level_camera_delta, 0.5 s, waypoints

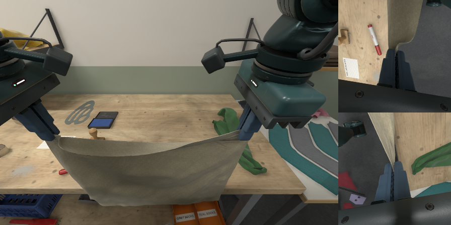R 143 179 195, 1 99 14, -1 -14 99, 2. L -225 175 191, -2 99 13, -14 13 -98, 2. Base. Head 0 34. Camera 1111, 0 56 83, 100 0 0

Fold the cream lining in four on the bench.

R500549500500500500498 L500550500500500500498 B500500500
